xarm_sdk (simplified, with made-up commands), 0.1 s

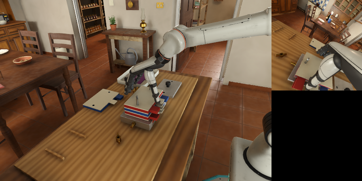R 601 33 138, 1 10 -100, 99 -10 0, 136, tips 21 -14 176, 30 146 178, 6 147 178, -18 148 172, -38 142 149. Base. Camera 302 627 566, 41 -75 -52, -89 -46 -5
arm.set_servo_cartesian([601.1, 33.1, 137.9, 180.0, -5.5, 84.1])
arm.set_gripper_position(850)
arm.move_thumb(21.5, -13.9, 175.8)
arm.move_index(30.4, 146.4, 177.6)
arm.move_middle(5.5, 147.2, 178.1)
arm.move_ring(-17.8, 147.6, 172.4)
arm.move_little(-38.5, 141.9, 148.5)
base.move(0.0, 0.0, 0.0)

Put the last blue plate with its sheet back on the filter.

arm.set_servo_cartesian([612.2, 33.8, 167.5, 180.1, -5.5, 84.1])
arm.move_thumb(21.7, -13.8, 175.9)
arm.move_index(30.3, 146.5, 178.0)
arm.move_middle(5.6, 147.5, 178.1)
arm.move_ring(-17.7, 147.7, 172.4)
arm.move_little(-39.9, 145.5, 146.7)
base.move(-0.1, -0.1, 0.0)
